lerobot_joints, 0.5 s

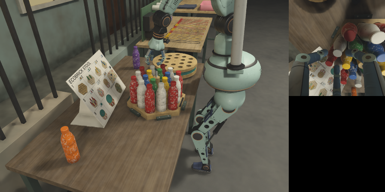R joints -34 17 125 -27 25 -63, 364 212 220, 21 -2 -98, -50 86 -12, 51, tips 0 -35 147, 29 17 146, -29 16 146. Torso joints 298. Base. Camera -1 1325 724, 30 -79 -54, -94 -34 -4
{"j1.pos": -34.0, "j2.pos": 17.2, "j3.pos": 125.5, "j4.pos": -27.1, "j5.pos": 24.9, "j6.pos": -63.2, "grip.pos": 36, "thumb_x.pos": 0.0, "thumb_y.pos": -34.6, "thumb_z.pos": 146.5, "index_x.pos": 28.7, "index_y.pos": 16.7, "index_z.pos": 145.9, "middle_x.pos": -29.1, "middle_y.pos": 16.3, "middle_z.pos": 146.3, "t1.pos": 298.1, "forward.pos": 0.0, "left.pos": 0.0, "turn_left.pos": 0.0}

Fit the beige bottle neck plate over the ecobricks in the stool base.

{"j1.pos": -34.4, "j2.pos": 12.1, "j3.pos": 123.7, "j4.pos": -21.9, "j5.pos": 31.2, "j6.pos": -68.8, "grip.pos": 41, "thumb_x.pos": 0.0, "thumb_y.pos": -36.9, "thumb_z.pos": 146.8, "index_x.pos": 31.8, "index_y.pos": 18.5, "index_z.pos": 146.1, "middle_x.pos": -32.7, "middle_y.pos": 18.8, "middle_z.pos": 146.5, "t1.pos": 298.1, "forward.pos": 0.0, "left.pos": 0.0, "turn_left.pos": 0.0}
